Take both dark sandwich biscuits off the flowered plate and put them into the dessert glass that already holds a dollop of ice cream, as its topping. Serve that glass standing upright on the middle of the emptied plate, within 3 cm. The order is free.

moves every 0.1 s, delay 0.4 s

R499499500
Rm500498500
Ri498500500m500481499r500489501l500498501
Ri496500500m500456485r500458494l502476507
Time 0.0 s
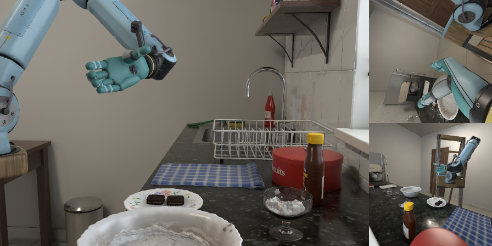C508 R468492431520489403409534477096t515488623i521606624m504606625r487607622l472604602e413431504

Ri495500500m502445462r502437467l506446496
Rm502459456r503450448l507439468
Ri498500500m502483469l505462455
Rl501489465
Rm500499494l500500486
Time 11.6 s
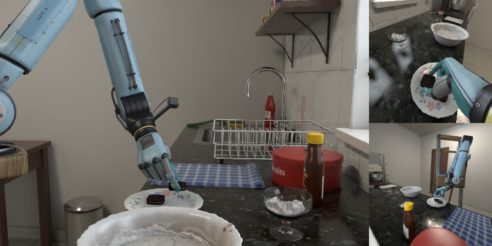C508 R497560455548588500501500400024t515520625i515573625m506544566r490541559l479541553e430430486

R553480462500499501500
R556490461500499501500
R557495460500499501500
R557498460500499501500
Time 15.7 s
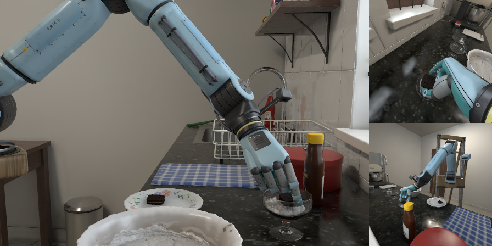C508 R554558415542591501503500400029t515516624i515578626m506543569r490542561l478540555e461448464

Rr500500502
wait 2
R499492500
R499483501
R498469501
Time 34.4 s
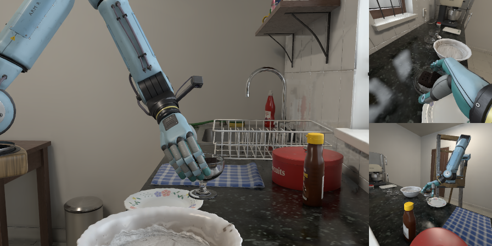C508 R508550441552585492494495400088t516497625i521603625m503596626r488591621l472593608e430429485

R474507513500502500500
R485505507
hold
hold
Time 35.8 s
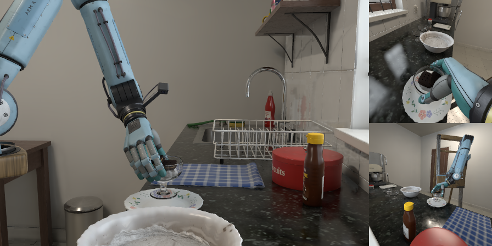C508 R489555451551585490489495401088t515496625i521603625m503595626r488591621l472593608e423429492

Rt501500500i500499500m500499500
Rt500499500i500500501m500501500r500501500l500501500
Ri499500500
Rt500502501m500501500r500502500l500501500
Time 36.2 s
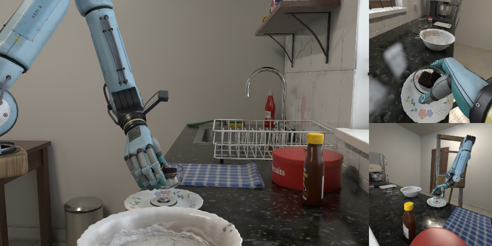C508 R489560451551585490489495401088t515496625i521603625m503595626r488591621l472593608e427433496

Rt500502501i500498501m500501500r500502500l500501499
R499500500t500500501i500501499m500505500r500506500l500504498
Rt500497499i500507496m500511499r500512500l500508496
Rt500491496i500509494m500513497r500514498l499512494
Rt500488493i500511492m500513495r500516495l499518489
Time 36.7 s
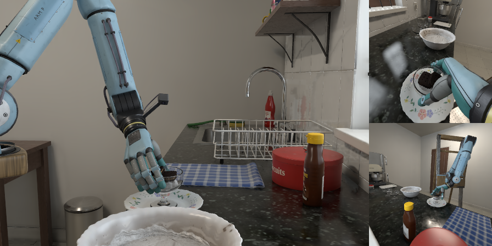C508 R489561451551585490489494401096t515490623i521607624m503597626r488593621l472594608e428433496

Rt500489494i500507496m501509495r500512495l500514491
Rt500496497i500502499r500509496l500508494
Ri500498502r500504498l500504497
Ri500497502m500501499l499504497
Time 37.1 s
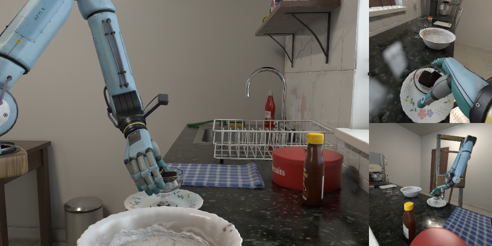C508 R489561451551585490489495401096t515484621i521614619m503609624r488606620l472601604e428433496

Rl499504497
hold
hold
hold
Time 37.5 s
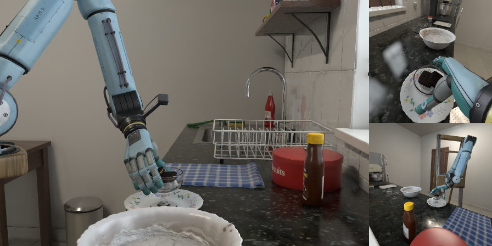C508 R489561451551585490489495401096t515477617i521618617m504616620r487617616l473611598e428433496

hold
hold
R500499499
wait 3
R498493500t500498499i500502499m500502499r500502499l500502498
R496485500t498495497i500505496m500506496r500505496l499505496
R494474500t499494497i500506496m500506496r500506496
R492465500t500496497i500504497l499504496
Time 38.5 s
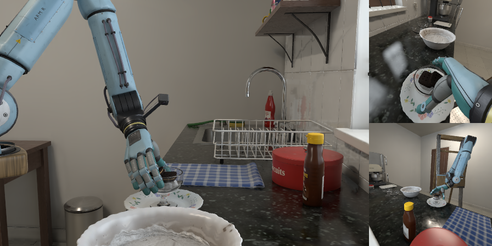C508 R489561451551585490489495401096t515478617i521616618m504617619r487617616l472614595e428433496

R490458500l500502498
R488454501
R486448501
R485443500
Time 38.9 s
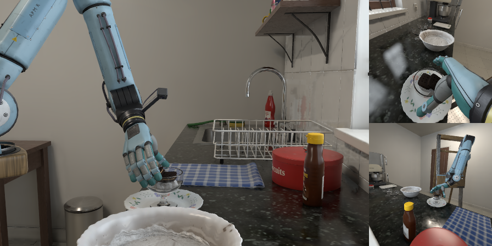C508 R488554451551585490489495401096t514472614i521622614m504623615r487623612l471618591e422428490

R484443500
R485448500
R488459500
R491470500
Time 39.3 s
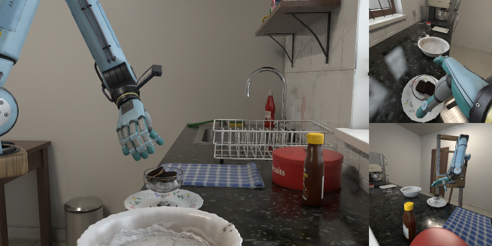C508 R484538451551585490489495401096t515471613i521622614m504623615r487623611l471619590e406418474

R495482500
R497491500
hold
hold
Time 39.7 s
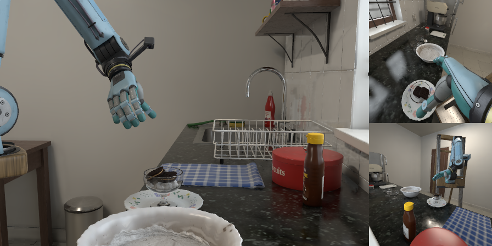C508 R480523452551585490489495401096t515471613i521622614m504623615r487623611l471619590e393414459

hold
hold
hold
hold
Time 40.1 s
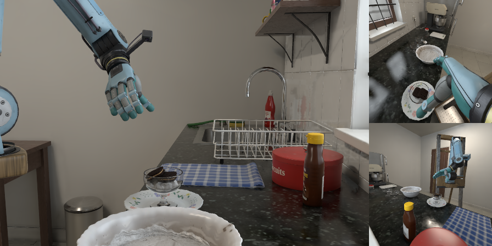C508 R479521452551585490489495401096t515471613i521622614m504623615r487623611l471619590e392414457

hold
hold
hold
hold
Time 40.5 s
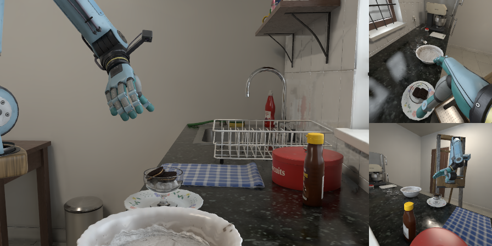C508 R479521452551585490489495401096t515471613i521622614m504623615r487623611l471619590e392414457

hold
hold
hold
hold
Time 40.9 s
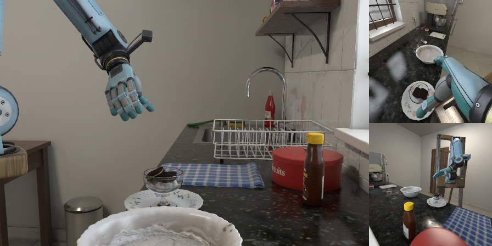C508 R479521452551585490489495401096t515471613i521622614m504623615r487623611l471619590e392414457

done
